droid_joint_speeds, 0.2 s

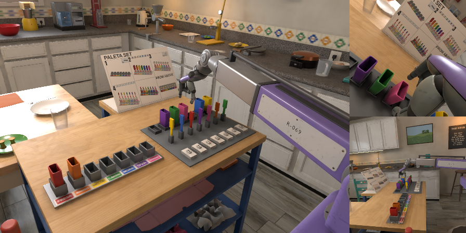R joints 14 95 198 11 -60 -19, 815 -146 139, 0 0 -100, 100 4 0, 38, tips 15 9 122, 15 86 123, 6 37 87, -9 31 78, -18 32 70. Torso joints 636. Base. Camera 25 564 589, 69 -57 -46, -62 -78 4

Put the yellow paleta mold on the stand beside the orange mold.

[0.31, -0.02, 0.112, 0.20, -0.05, -0.35, 0.60, 0.000, 0.000, 0.000, 0.000, 0.000, 0.000, 0.000, 0.000, 0.000, 0.000, 0.000, 0.000, 0.000, 0.000, 0.000, 0.000, 0.000, 0.000, 0.00]
